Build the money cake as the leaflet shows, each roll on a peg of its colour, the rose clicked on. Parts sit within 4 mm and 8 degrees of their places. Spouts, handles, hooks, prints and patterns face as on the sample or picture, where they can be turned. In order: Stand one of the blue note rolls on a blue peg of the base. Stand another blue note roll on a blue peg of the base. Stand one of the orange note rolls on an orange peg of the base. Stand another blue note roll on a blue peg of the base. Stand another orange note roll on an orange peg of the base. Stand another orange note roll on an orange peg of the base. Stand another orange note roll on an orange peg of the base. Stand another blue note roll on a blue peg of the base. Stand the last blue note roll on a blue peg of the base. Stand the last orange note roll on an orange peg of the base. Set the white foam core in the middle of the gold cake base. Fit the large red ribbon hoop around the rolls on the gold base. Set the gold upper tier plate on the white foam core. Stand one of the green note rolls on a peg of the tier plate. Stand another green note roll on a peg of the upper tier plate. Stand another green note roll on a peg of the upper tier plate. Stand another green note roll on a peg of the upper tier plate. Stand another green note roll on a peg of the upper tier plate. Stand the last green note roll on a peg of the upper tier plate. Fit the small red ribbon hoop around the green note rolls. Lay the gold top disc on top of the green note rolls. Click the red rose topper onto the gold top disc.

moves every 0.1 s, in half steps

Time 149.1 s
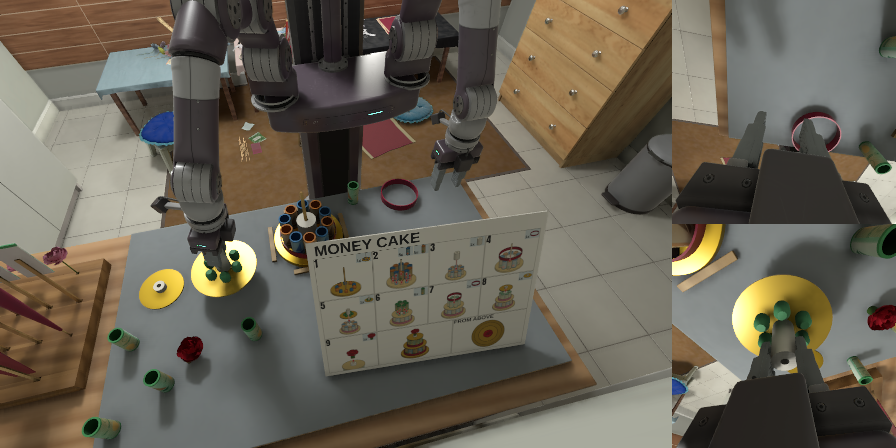C554 R427654337481598499497499400029e446552392 L562655388500600500402500478044e554541426

R580388495488466497500
R607388502487454499500
R621390513488446500500
R617406535493444500500
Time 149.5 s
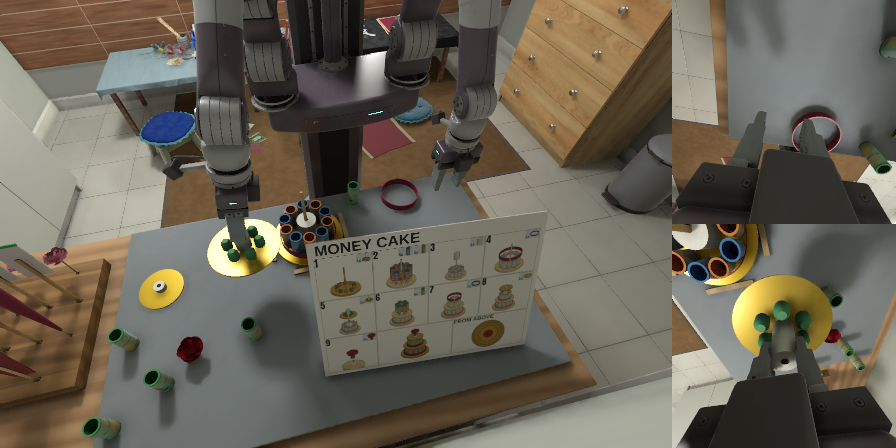C554 R448628338484597484528489405029e454539407 L562655388500600501402500478044e554541426

R607424554497444501500
R593450578502444501500
R577476597507446504500
R559500599515454507500e509474555 Le499500502
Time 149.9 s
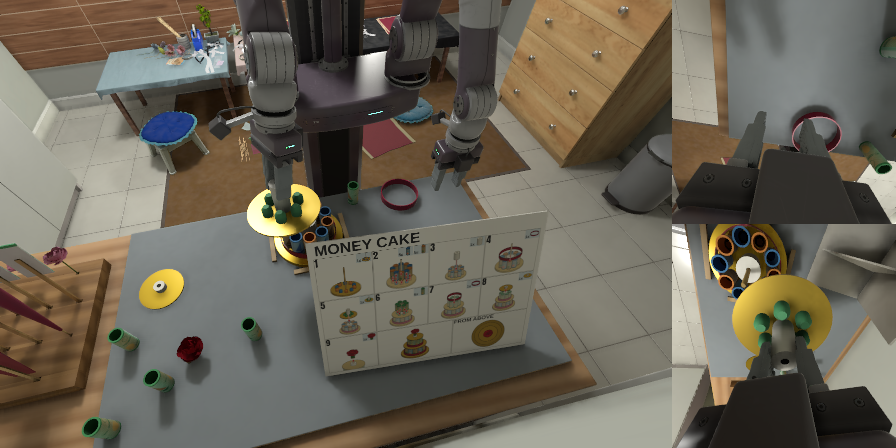C554 R467617353489597479563490423029e458531425 L562655388500600501402500478044e554541426

R543516590518464509500
R526524561515478507500
R512524533510488504500
R505512515
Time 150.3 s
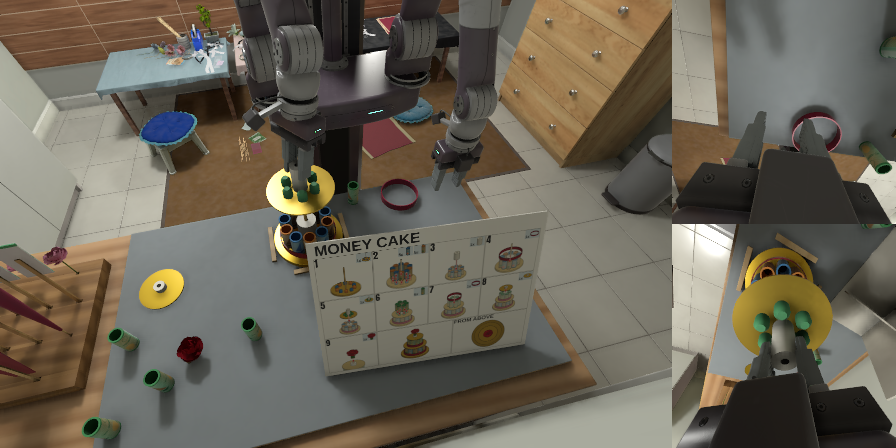C554 R473621366487598486576501435029e460529429 L562655388500600500402500478044e554542426

hold
hold
hold
hold
hold
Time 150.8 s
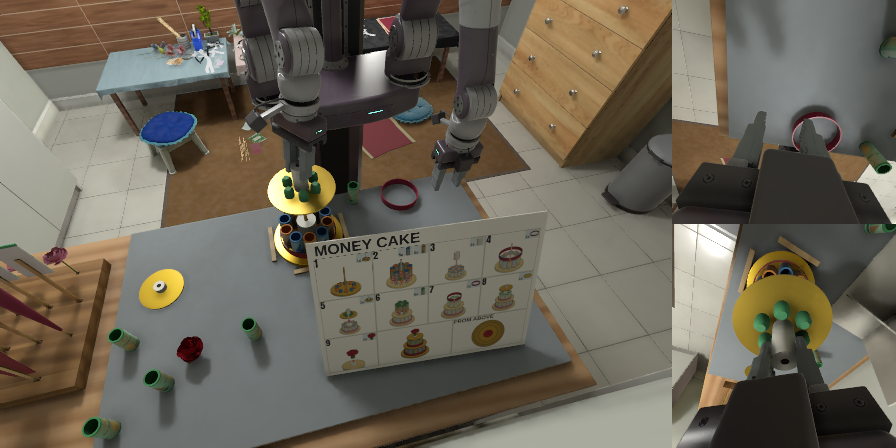C554 R474622367487598487577501436029e460529429 L562655388500600500402500478044e554542426

R497500501
L497498501
hold
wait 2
R499500502
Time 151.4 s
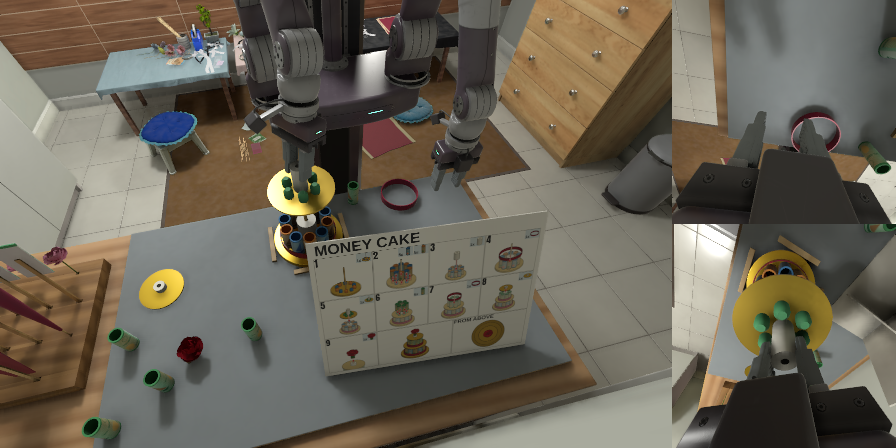C554 R473622367487598487577501436029e460529429 L562655387500600500402500478044e553542426

R498502499
R498506499
R498508499502498501500
R499508502
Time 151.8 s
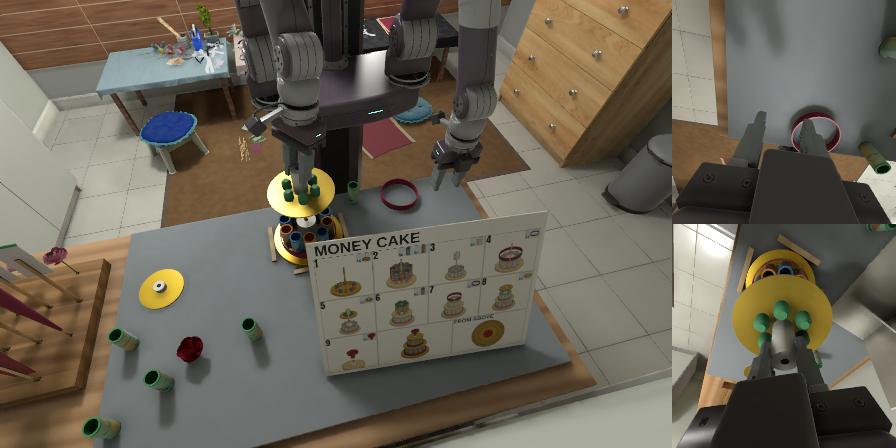C554 R473623366487598487577501436029e460529427 L562655387500600500402500478044e553542426

R499506502500500500500
R501506503
R501508503
R499506502
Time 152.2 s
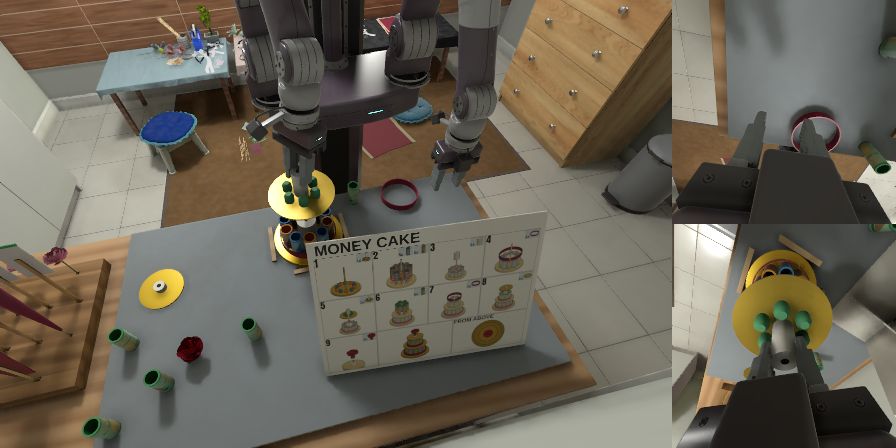C554 R473626366487598487577502436029e461530426 L562655388500600500402500478044e553541426

R499502502
hold
hold
hold
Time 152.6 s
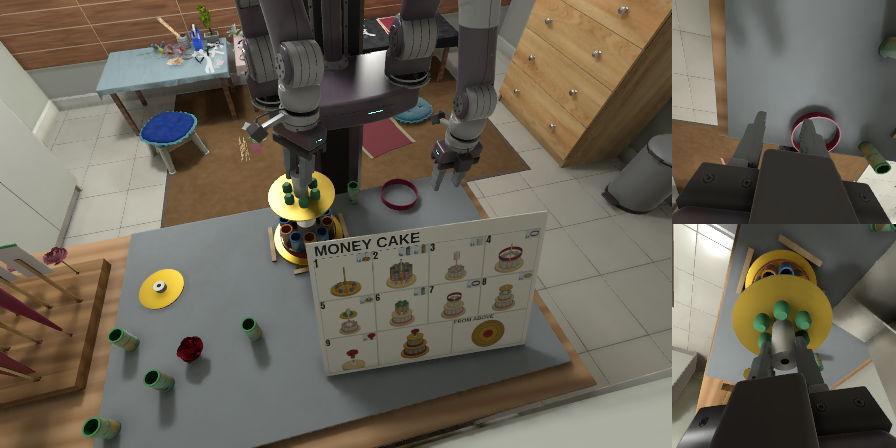C554 R473626366487598487577502436029e461530426 L562655387500600500402500478044e553542426

R500502500 L510500506500496500500
R500510500497500501500 L524500510500490500500
R502528501 L548500518498482499500
R502546501 L564498523498476499500
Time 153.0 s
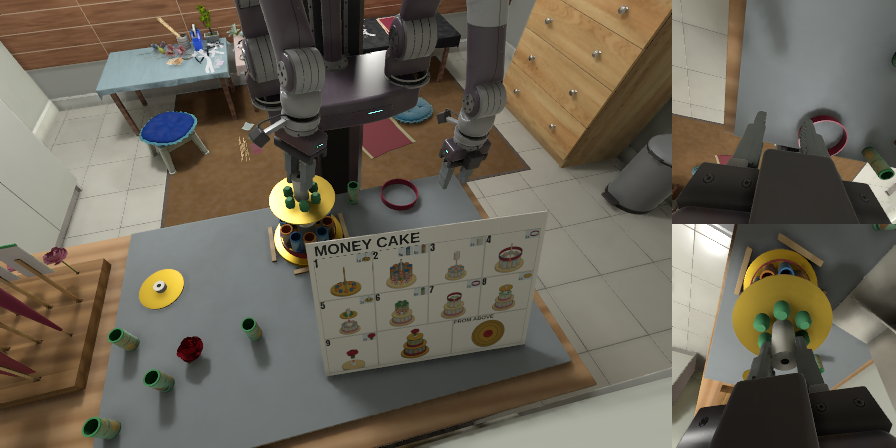C554 R473631366487598486577501436029e461531425 L569656390500600500405500469044e556541427

R499566502 L557498519500480500500
R499574502 L536498510500488500500
R500570500 L516498505
R500556500 L505498503499498497500
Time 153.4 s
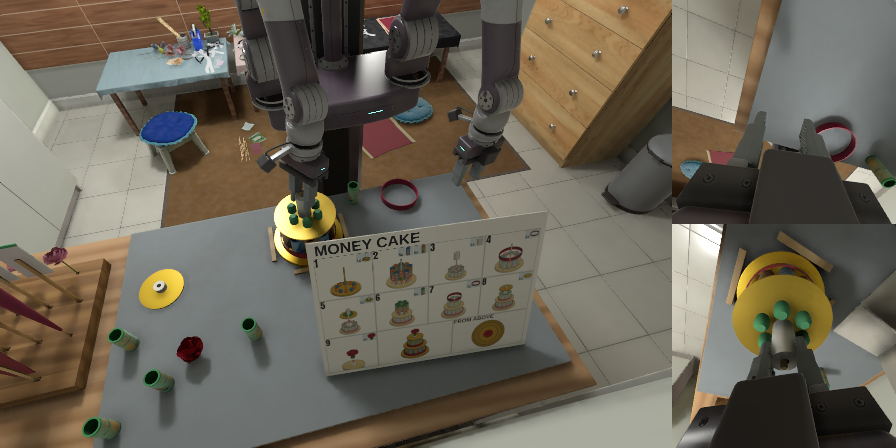C554 R473644366487598486577501436029e464536417 L576656392499600500408499462044e561541429

R499536502
R499518502500500500515
R500506500
hold
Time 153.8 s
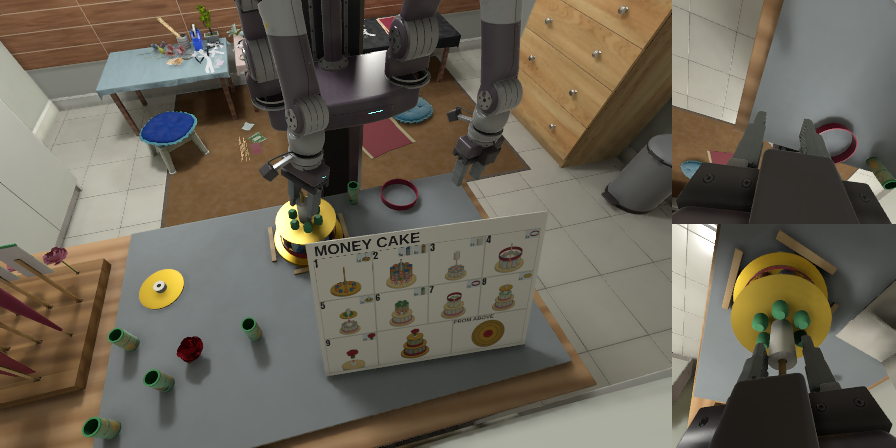C554 R473650366487598486577501436044e466539414 L576656392500600500408500462044e560541429

hold
R498496503
R498490503
R501480503500502500500
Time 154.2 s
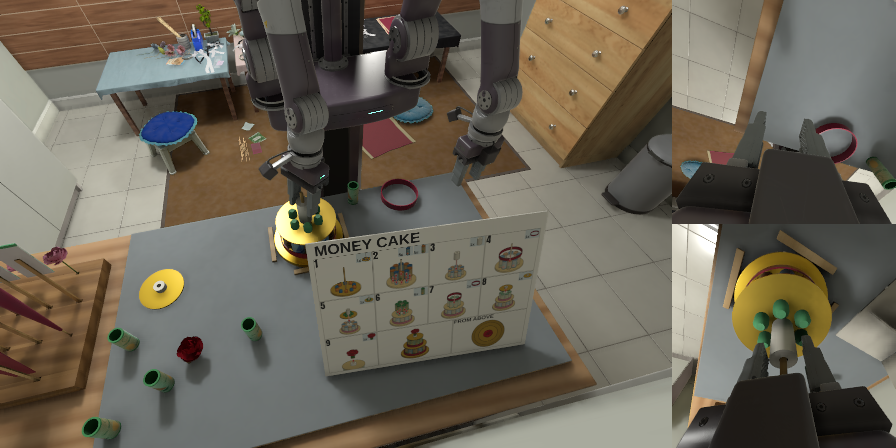C554 R473648366487598487577501436044e465538414 L576655392500600500408500462044e560541429

R507456504500504500500
R518432513501508498500
R543418529502518492500
R573420545506532487500
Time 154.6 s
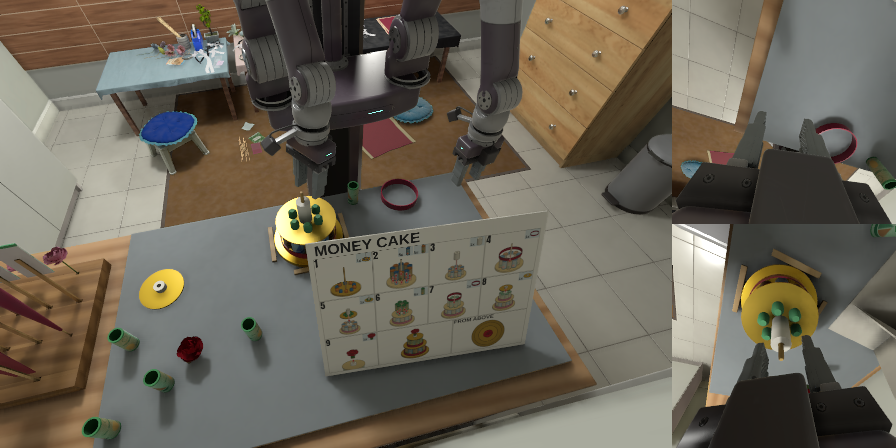C554 R480634370489599488570499429044e464533422 L576655392500600500408500462044e560541429

R602440563509546485500
R617464572510552483500
R611484568512548484500
R591494558510542487500
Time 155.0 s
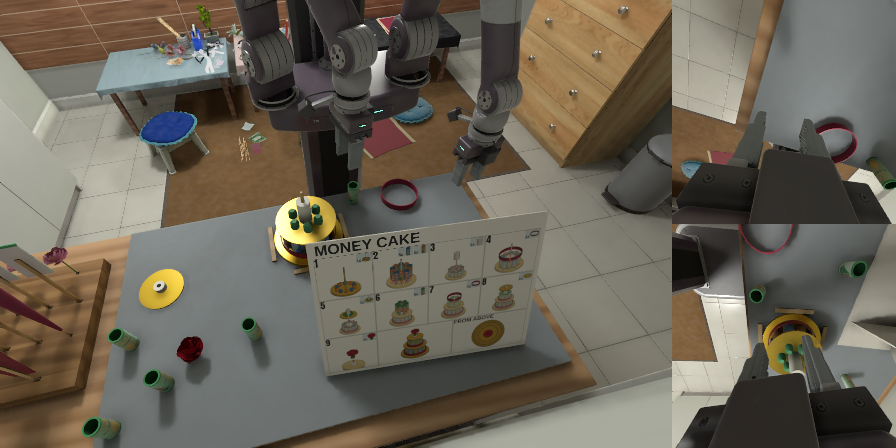C554 R502628383497600497542498409044e467530429 L576656392500600500408500462044e560541429

R559500538508528491500
R530500521506514494500
R509500508502506497500
R502498504
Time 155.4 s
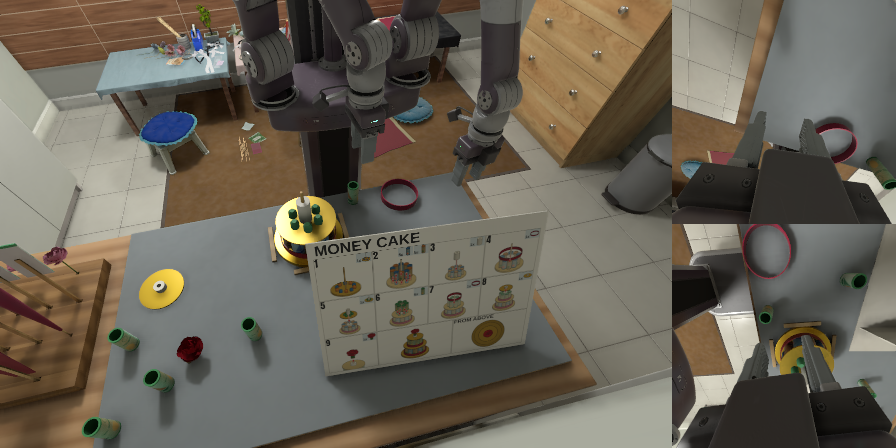C554 R508628387500600499532499405044e470531429 L576656392500600500408500462044e560541429

hold
hold
hold
B500493500
B501482500
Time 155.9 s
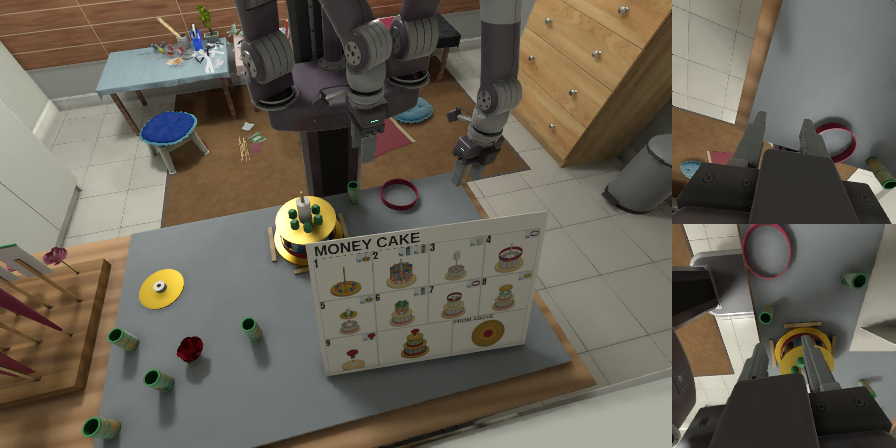C554 R507628387499600499532499405044e469531429 L575656392500600500408500462044e560541429

L494498501500500500500 B502469501
R488500500501500498500 L489496498 B503458501
R491500499 B504448501
B504441501
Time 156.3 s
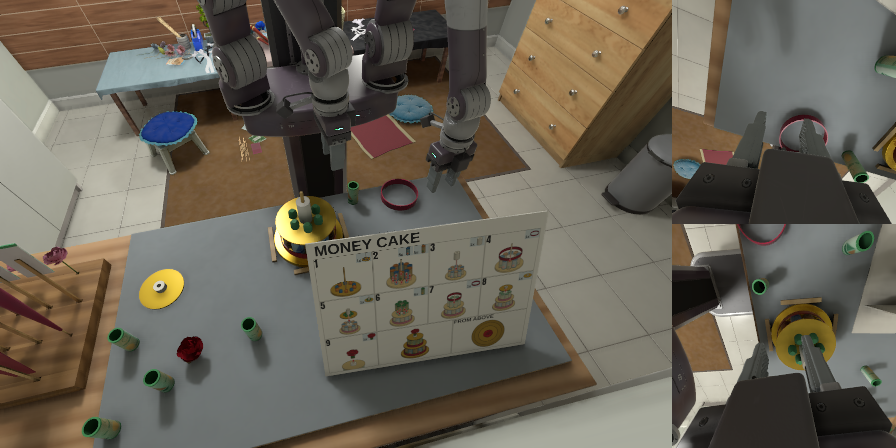C554 R488628381500600500532500405044e453531424 L556656387500600500408500461044e544541424

B504436501
B504434501
B504436501
B504440501
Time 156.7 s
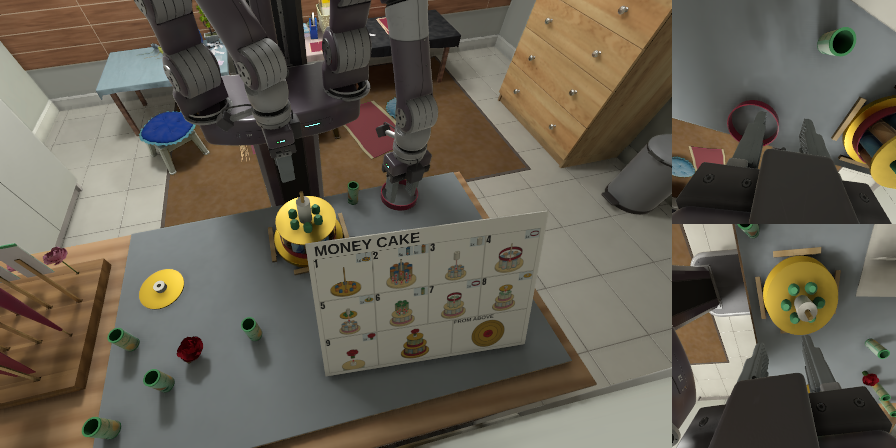C554 R462628373500600500533500405044e427531416 L530655379500600500408500461044e518541417

B504447501
B503456501
B502467501
B501479500
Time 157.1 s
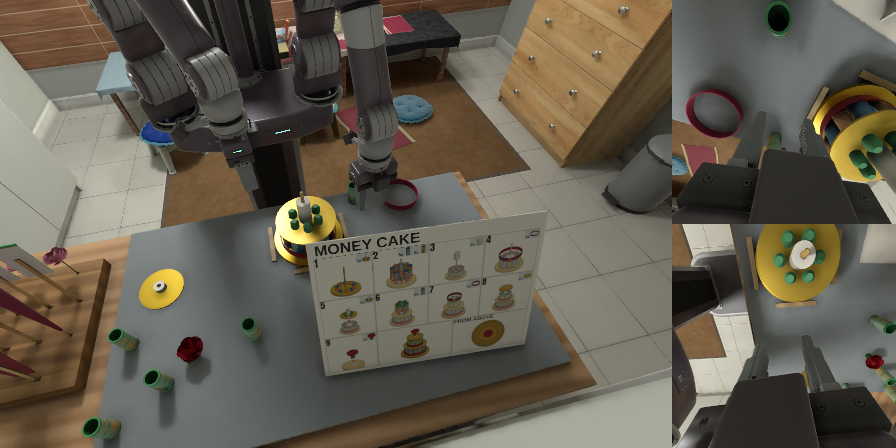C554 R445628368500600500533500406044e409531410 L513655374500600500408500461044e499541411

hold
hold
hold
hold
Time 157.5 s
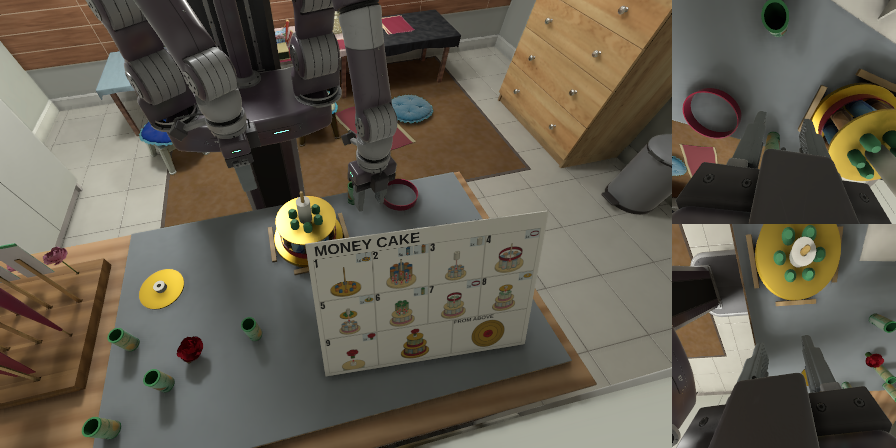C554 R446628368500600500533500406044e407531410 L514656374500600500408500461044e497541411

hold
hold
R498502496500504500500 L501498498500498500500
R500506488498512499500 L509500489500494500500
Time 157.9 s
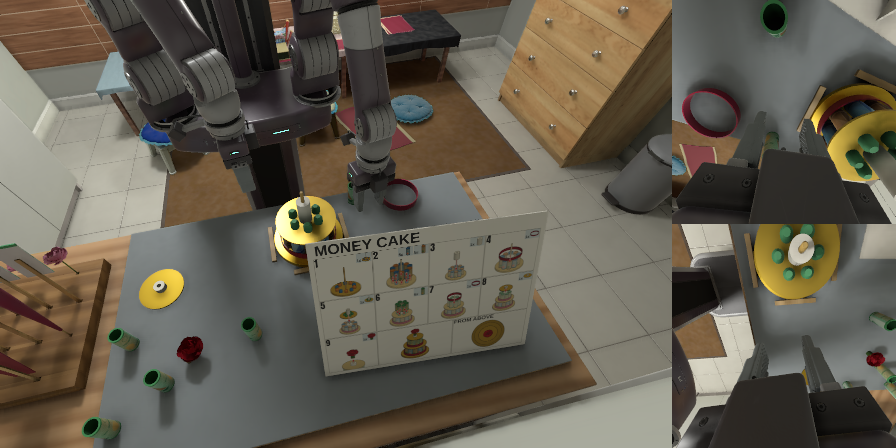C554 R445628368500600500532500405044e407531409 L513655374500600500408500460044e498542410

R500516465497532501500 L522504471500488500500
R499526441496554500500 L535506451500480500500
R499540415494574499500 L547510431501470498500
R497548397491590499500 L557510420501466498500
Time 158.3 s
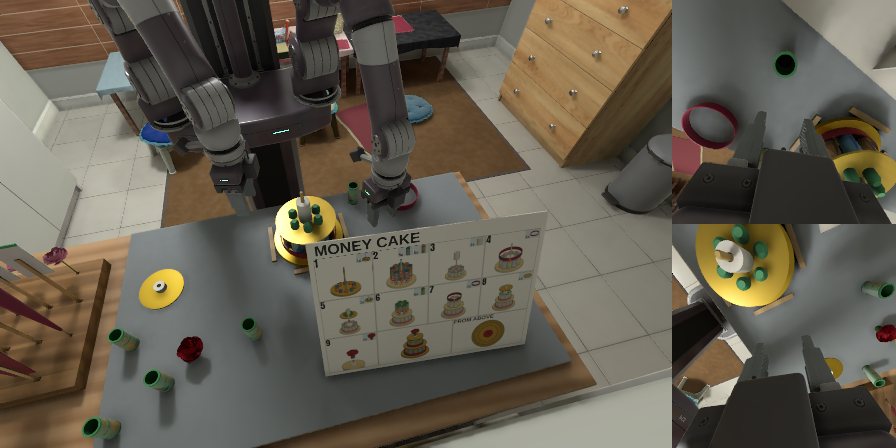C554 R445635353500600497488497401044e411535401 L522657362500600501417501445044e502547404

R498552388489598498500 L553510425498468499500
R499554387489600495500 L545508438498472499500
R497552387488600493500 L528504463498482499500
R497552387486600492500 L512500481498492499500
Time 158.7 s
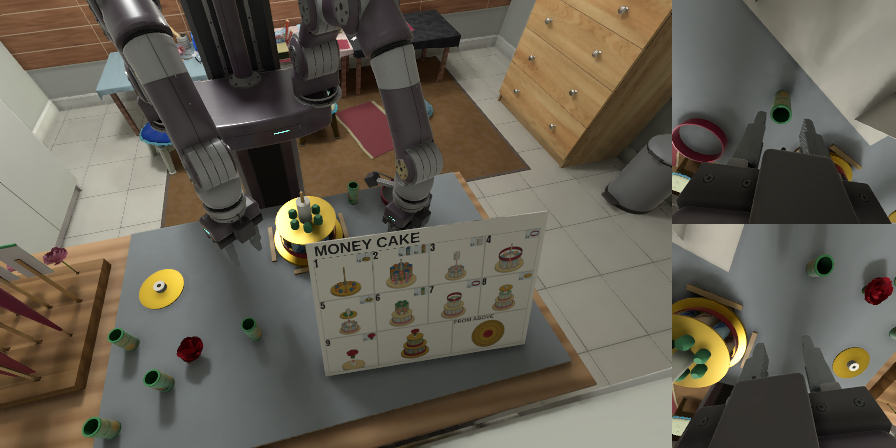C554 R446646329498600491425493434044e417547385 L531659351500600501427501432044e507555396

R497552387487600490500
R498550393488596488500
R499544406488582488500 L499498502
R498534426489566491500
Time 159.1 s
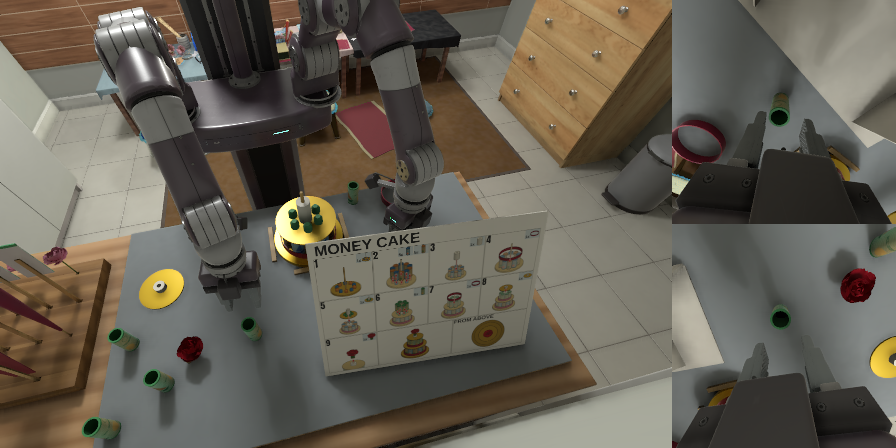C554 R446657308498599485400497493044e420562371 L531659350501600500427501431044e507555396

R497520451491544495500
R499508476495522497500
R500502493497508498500
hold
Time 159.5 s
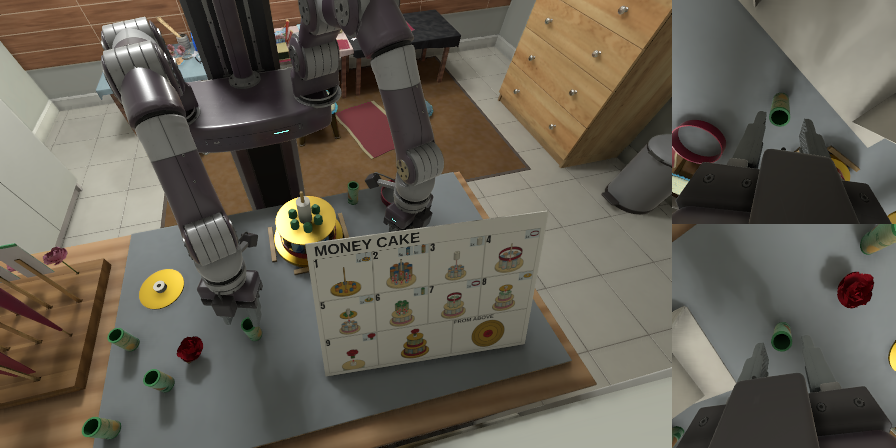C554 R446659303497599483400499508044e420568367 L531659350501600500427500431044e507555396

hold
hold
R501510498498500499497
R504524498498500499496
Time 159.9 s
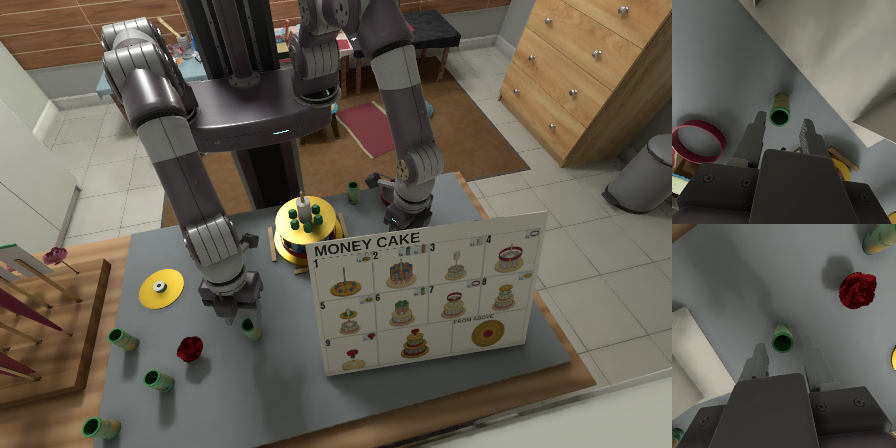C554 R446661303498598482400499508040e421568367 L531659350501600500427500431044e507555396

R504532498
R501534498500498500497
R500526500
R499514502500500500497
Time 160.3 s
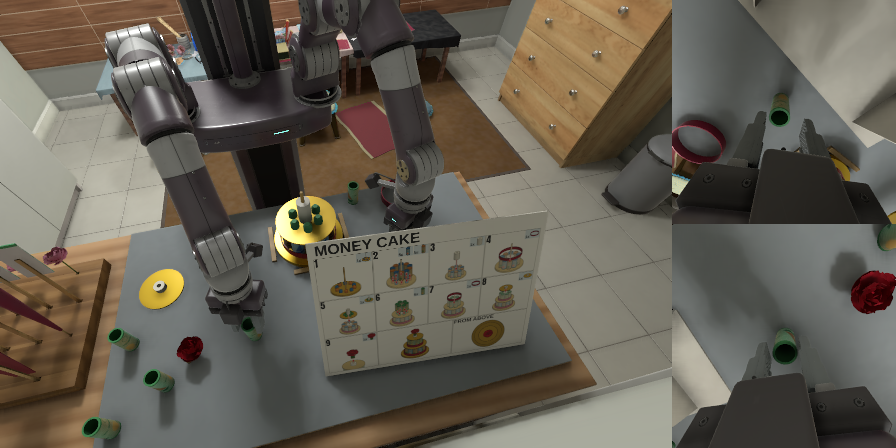C554 R447667302498598483400499507034e422573365 L531659350501600500427501431044e507555396

hold
R498500503498500499497
hold
R499498502500500500497
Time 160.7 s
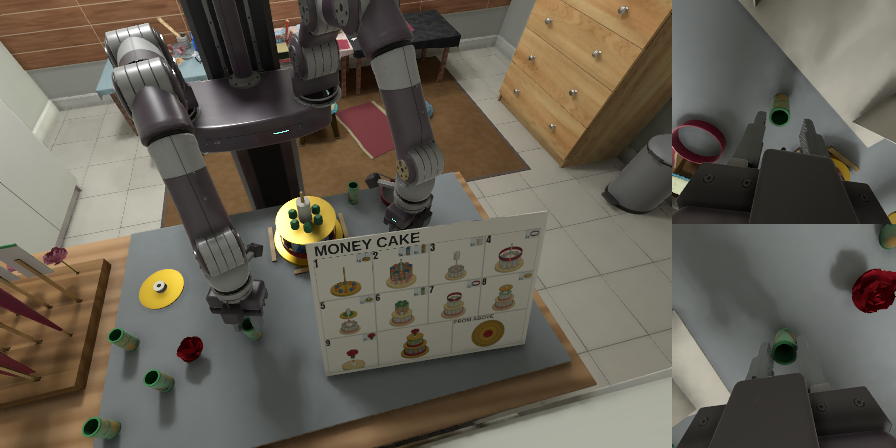C554 R447668303498598482400499508031e422573365 L531659350501600500427501431044e507555396

hold
R499498502500500500497
hold
hold
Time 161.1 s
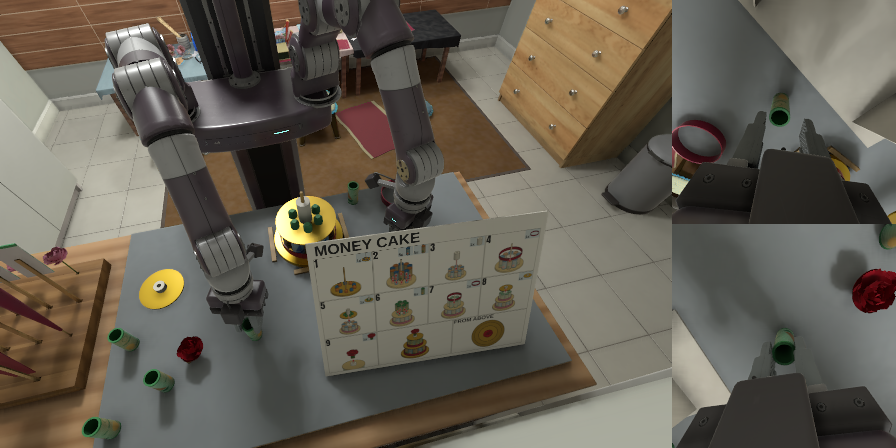C554 R447667302498598482400499508027e422574365 L531659350501600500427501431044e507555396

R500492504500496500500
R504484512502488501497
R513462532503472502496
R525438555505452503508
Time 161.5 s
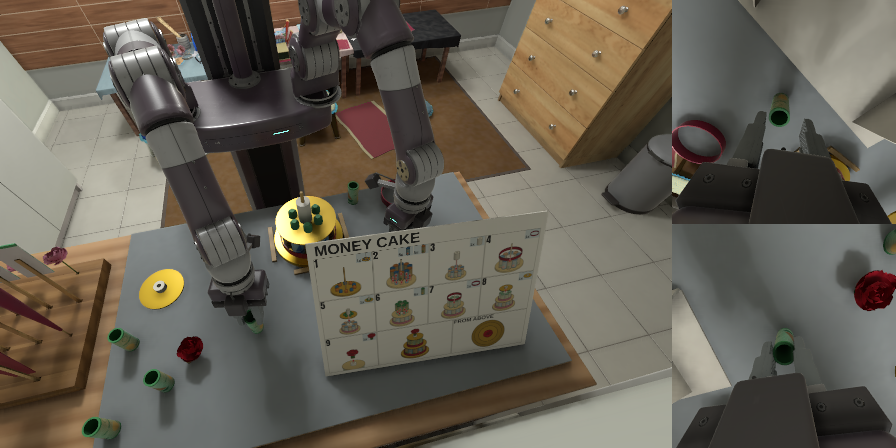C554 R449662307499599483400498493025e422570367 L531659350501600500427501431044e507555396

R537412577507430504500
R544398593507414504500
R550390599502406501500
R553390601495404497500
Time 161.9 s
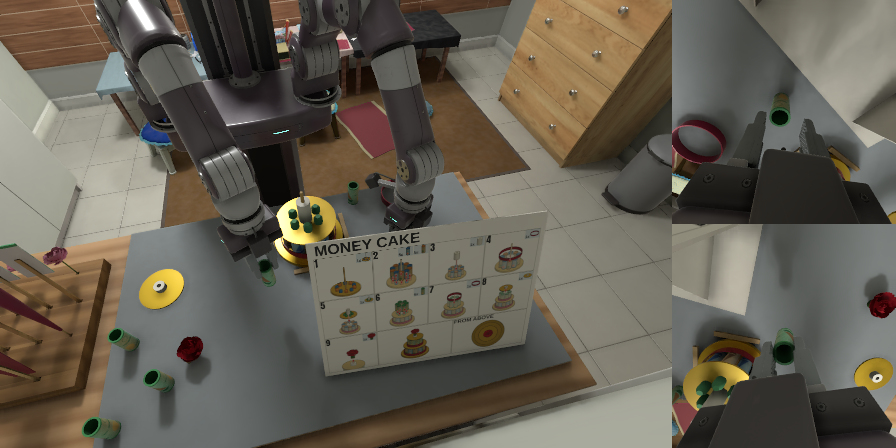C554 R458641326506599486423496436025e421552381 L531659350500600500427501431044e507555396

R552390602490402494500
R552394602488402493500
R553408605489402495500
R553428605489402498500
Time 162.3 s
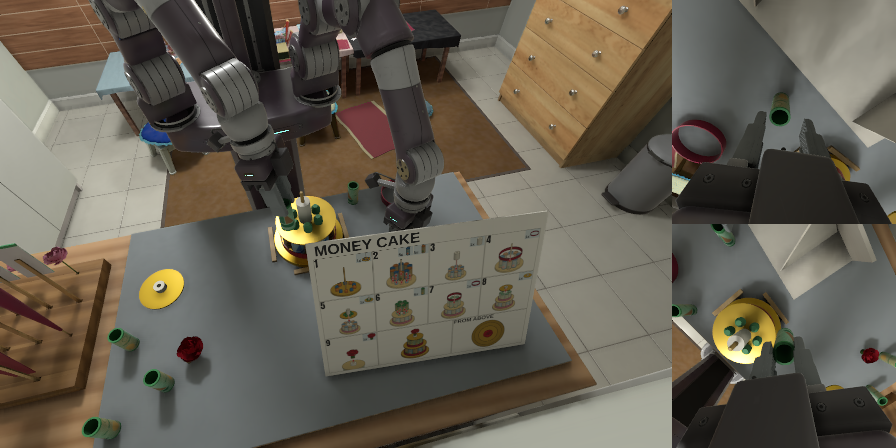C554 R469621347520597486483489402026e416537399 L531659350501600500427501431044e507555396

R553454605489404498500
R549478600491408499500
R539500585496420500500
R530518570501436503500
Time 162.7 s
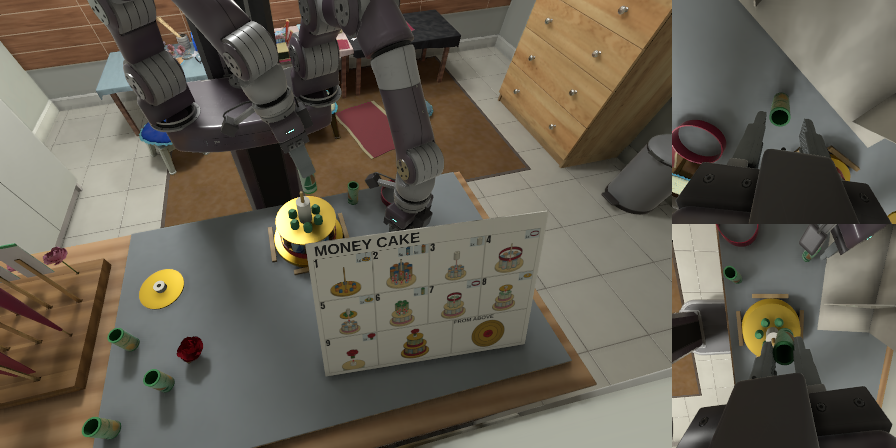C554 R479618366525597495543484411026e415533408 L531659350501600500427501431044e507555396

R516540547511458509500
R504552528518476516500
R499544513517490515500
R496526507510496511500
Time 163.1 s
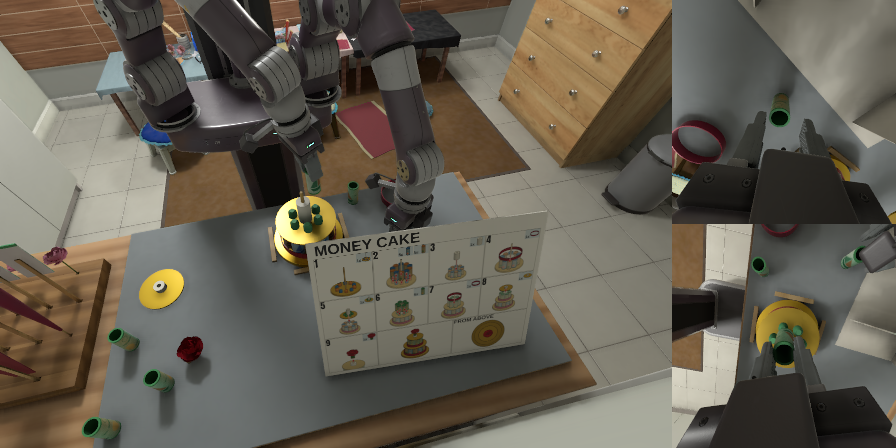C554 R480628371515599509557498418026e422538404 L531659350501600500427501431044e507555396

R495510504504498505500
hold
hold
hold
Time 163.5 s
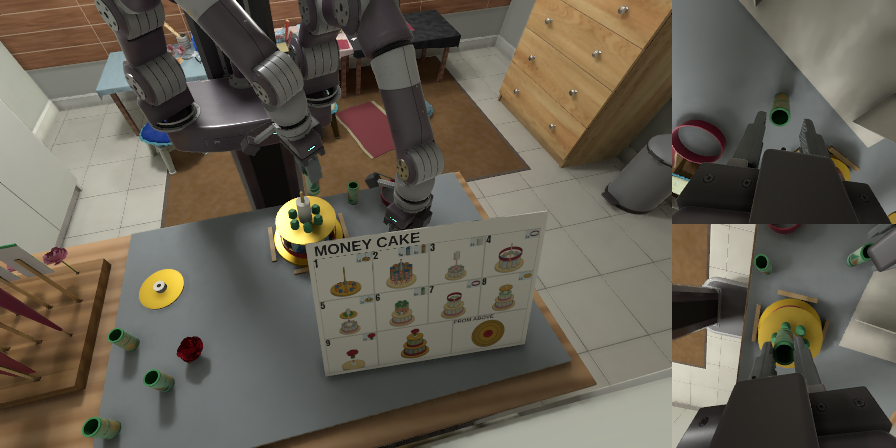C554 R480628372514599510558500418026e424539403 L531659350501600500427500431044e507555396

R497502501 L501506503
R497510501498502499500 L502512504
R497528501 L505516503497502501500
R496542502 L503516502497502501497
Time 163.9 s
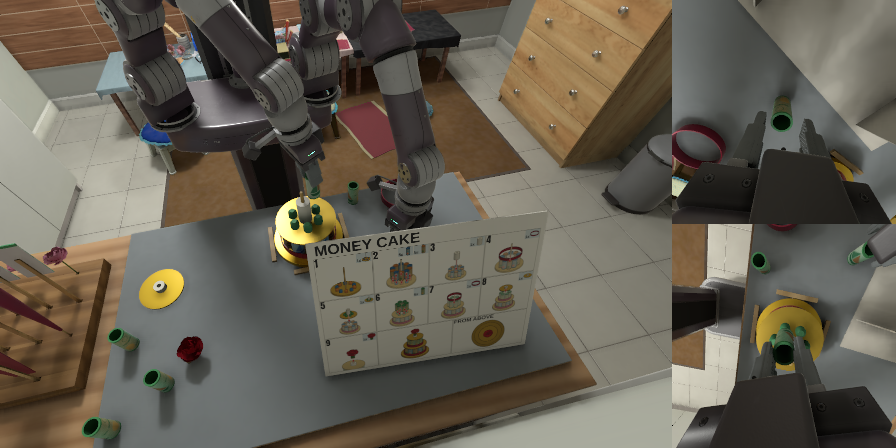C554 R480631372514599509557499418026e424540402 L532662351500600500427500432044e508557395

R496554502 L501518503
R497556501 L501518503500500500497
R497550501 L501516503
R497540501 L499512502500500500497
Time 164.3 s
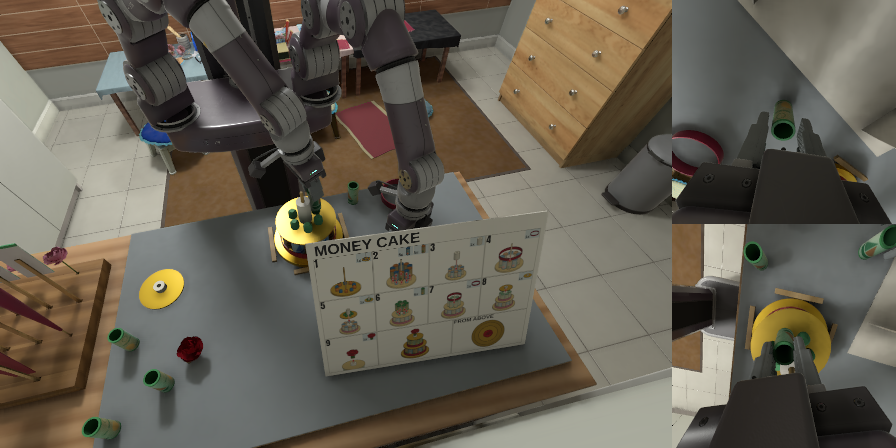C554 R480643372514599509557500418026e428544400 L532666351500600499427499432038e510559394

R497526501 L499506502
R497512501500500500510 L499504502498500499497
R499504502
L497498501500500500497
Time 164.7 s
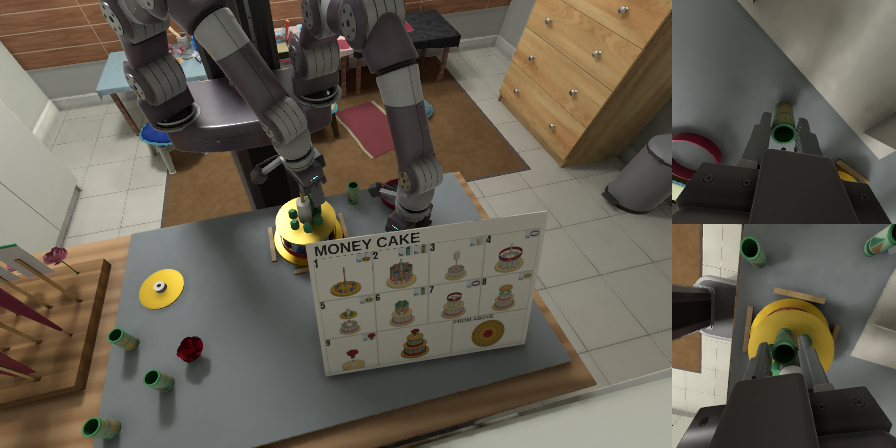C554 R480647372514599509557500418036e429546398 L533667351500600499427499432029e510560394

hold
L497498501500500500497
hold
R497496501
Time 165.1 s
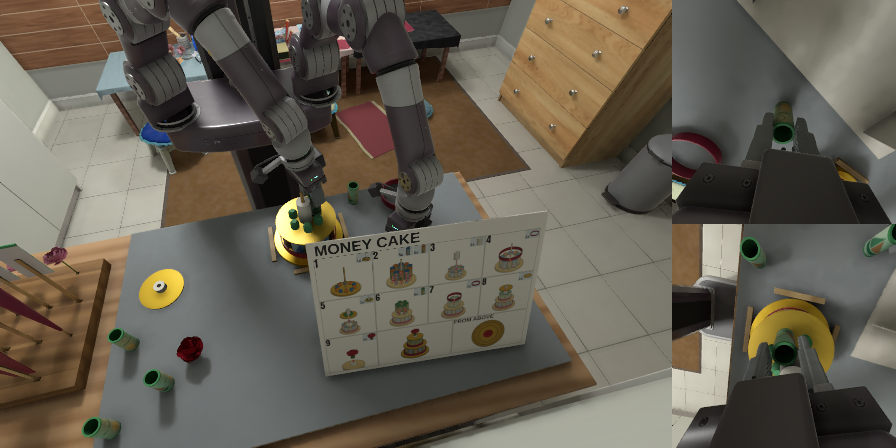C554 R480647372514599509557500418036e429546398 L532667351500600499427499432027e510560394

R497490501 L496492502500504500497
R497480501500500500508 L492482505500510500500
R494456499500502500500 L483458508500524500500
R488432493499506502500 L471434513498540499500
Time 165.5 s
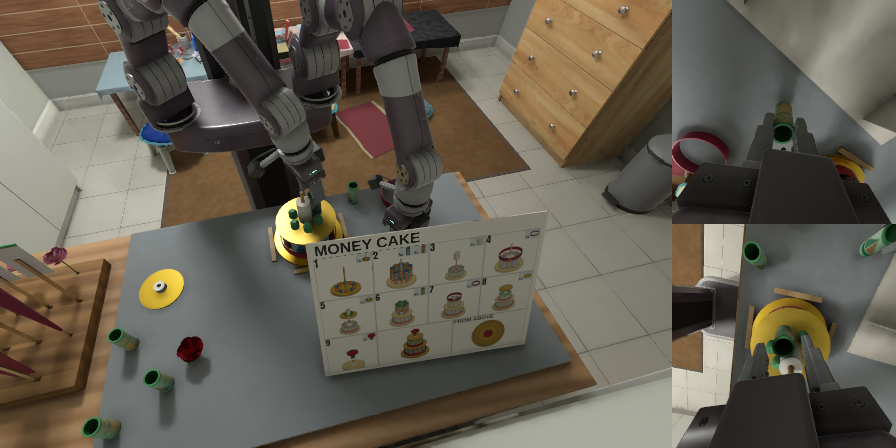C554 R479641371514599509556500417044e427544400 L530662352500600499419499442026e508557395

R474422474496514502500 L456408518498562499500
R456426454496526502500 L444390522499580497500
R432448427495540504500 L438382525496592495500
R417472406495550504500 L434382527494598494500
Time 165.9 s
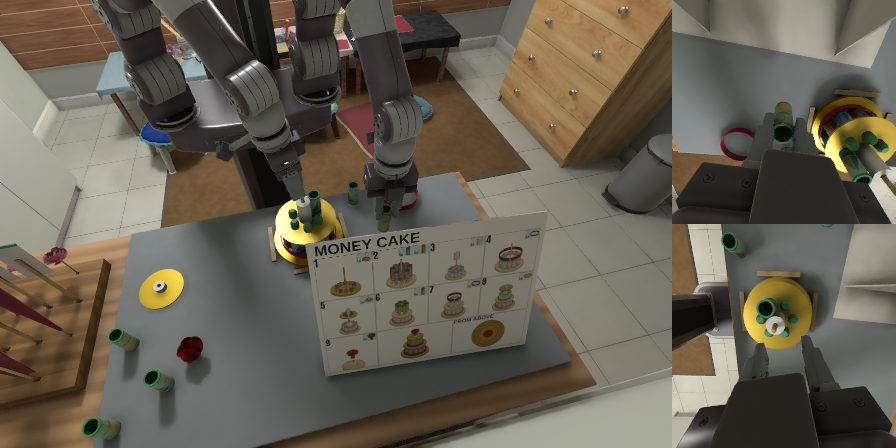C554 R469628359513599503537498407044e419538400 L519639356502600496400501497026e499542407

R405490392492558505500 L432386526491602492500
R398496383489564503500 L433394525492602490500
R395500381488564500500 L432416526495602490500
R394502383488564500500 L431442528496600491500
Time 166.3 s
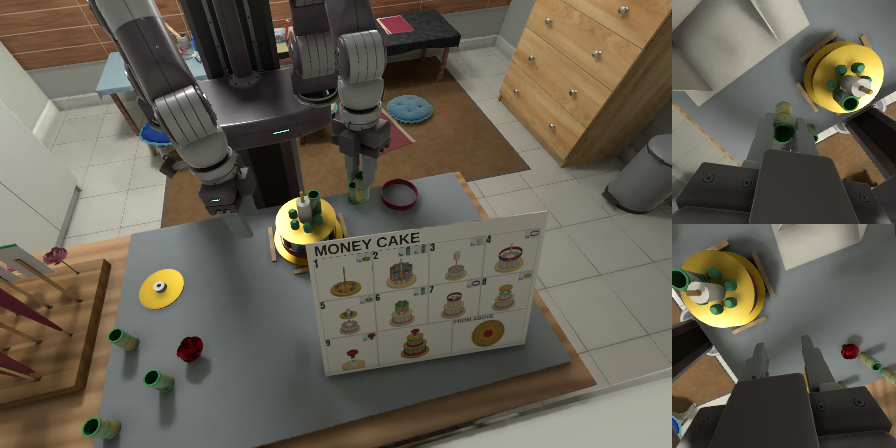C554 R448627334512599491492492401044e411538393 L505620361504599488425510565026e488530424

R393502380489564498500 L431468528501602491500
R395500381489564495500 L433486529504602490500
R395500381487566494500 L432496531505602491500
R395500381486564492500 L431498532504600493500
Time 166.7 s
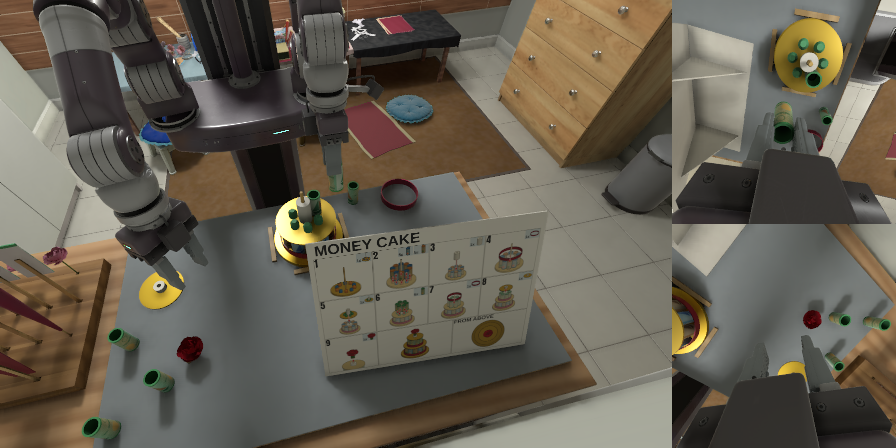C554 R426627309509597480448487416044e404542383 L491617366502599489489511599026e483527432

R395504381486564489500 L431498532504600493500
R395514381485564486500 L433500532506600494500
R395538381485562486500 L436508531506598494500
R396564382486560484500 L441518527508590495500
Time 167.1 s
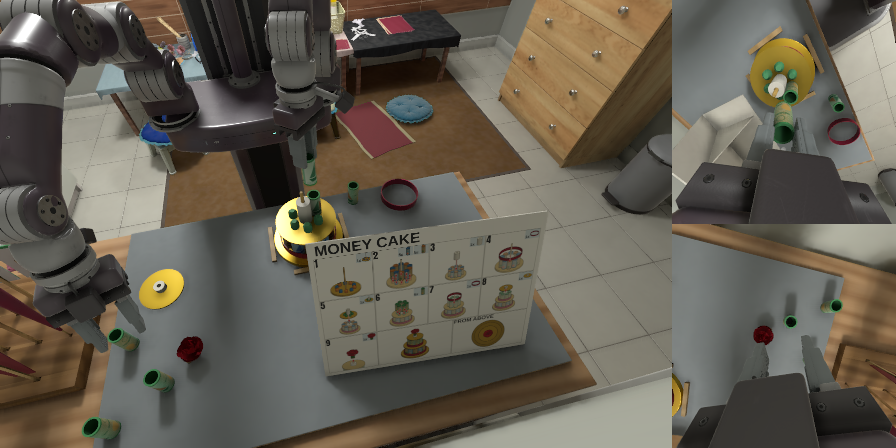C554 R405632284507594468415489448044e396552369 L477618372500600492556506582026e480526436

R400592387485558482500 L452538524509572496500
R409606397484554483500 L464552520511554497500
R425600419486544484500 L477546514509532501500
R445582440488532488500 L490528508504516500500
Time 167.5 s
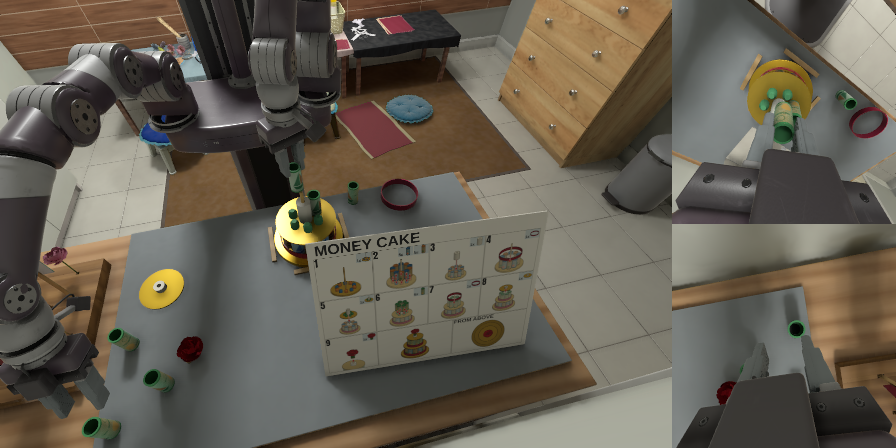C554 R389650265506591459402497478044e388576355 L471627375501600499580500560026e478528431

R467552466493520493500 L499512506
R486526484495510497500
R496508495
hold
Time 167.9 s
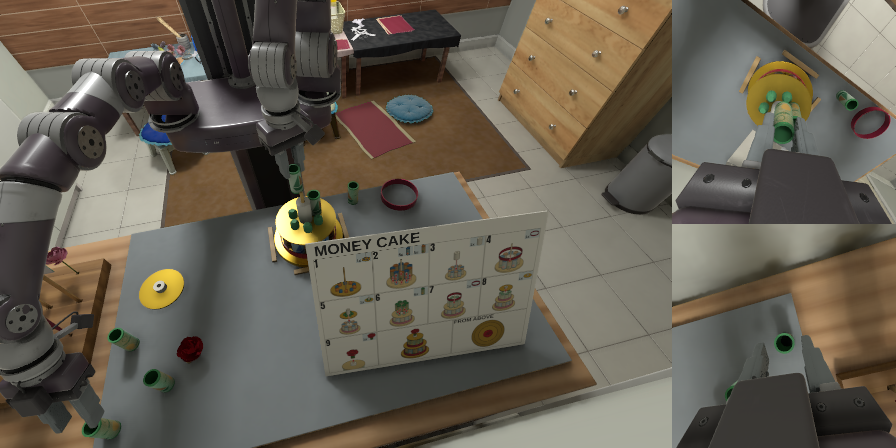C554 R384658260505590456401500488044e385585352 L470628376500600499582500558026e478529430

hold
hold
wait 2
R502496504
R504496505 L502498504
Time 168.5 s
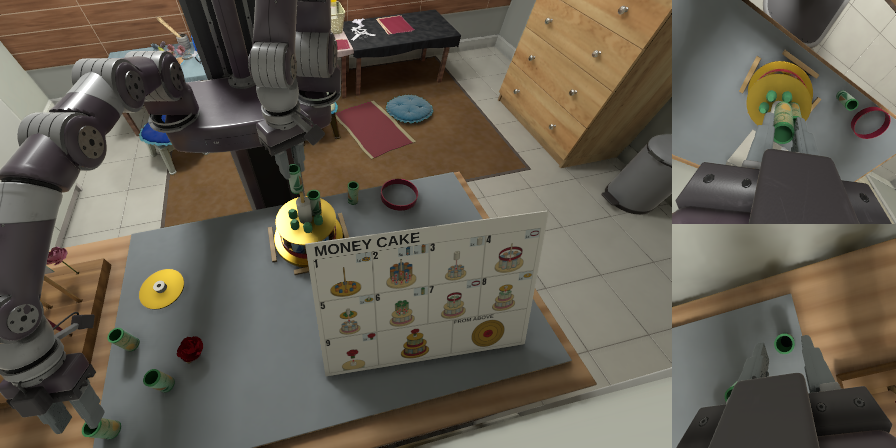C554 R384658260505589456401499488044e385585352 L470628375500600499582500558026e478529430

hold
hold
hold
R502506501 L503498502502500501500
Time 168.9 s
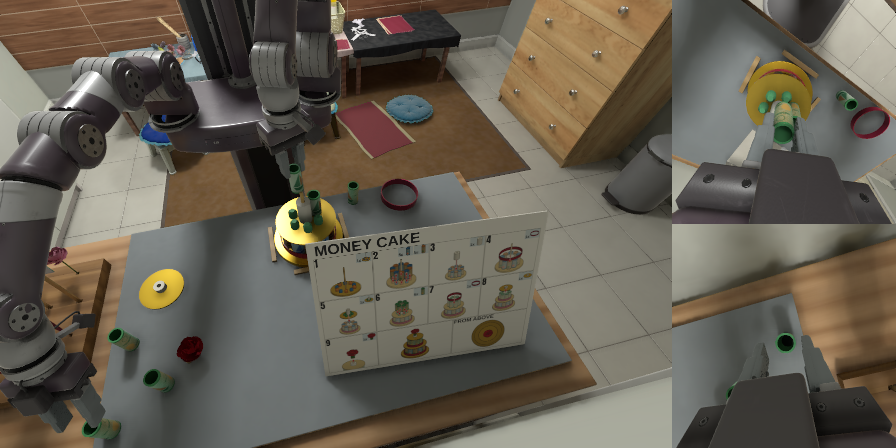C554 R385658260505589456401499488044e385585352 L471628376500600499581500558026e478528430

R500512500 L508500502
R500516500 L511504502502502501500
R501516503e499512497 L510512504e501498484
R501518503e501514498 L506526501
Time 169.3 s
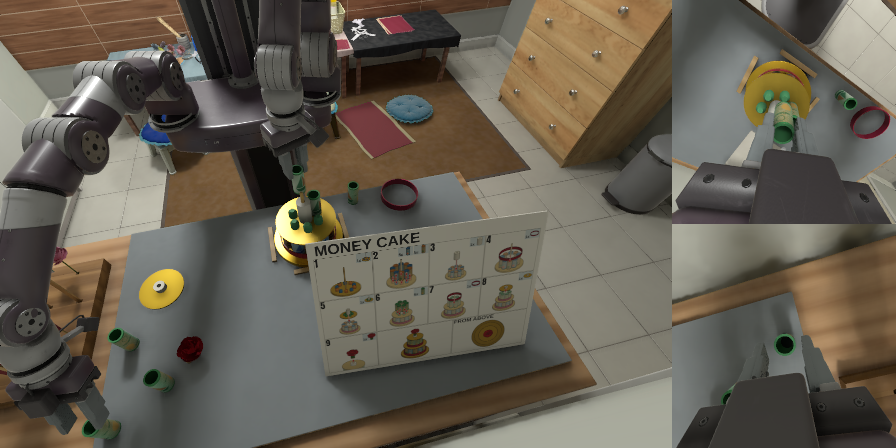C554 R385661260505590456401500488044e385588351 L472630376500600500582500557026e478528429

R502518501499502502497 L503542502
R501522503 L501554503
R502518501 L501556503
R501514503500500500497 L501550503
